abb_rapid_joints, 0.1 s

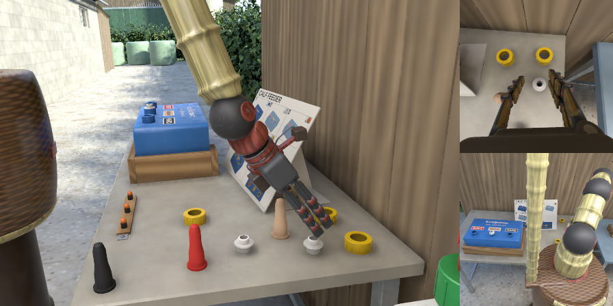R joints 31 57 28 73 115 21 36, 719 -307 840, 58 3 -81, 4 -100 -1, 58. Torso joints 406. Camera 381 -933 1197, 25 92 -29, 96 -27 -4
MoveAbsJ [31.0,57.0,28.0,72.9,115.0,21.1,35.8], vmax, fine, tool0;
g_MoveTo 57.6;
Set_torso [405.6];

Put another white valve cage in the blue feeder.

MoveAbsJ [31.1,58.2,27.9,72.0,114.8,21.1,35.7], vmax, fine, tool0;
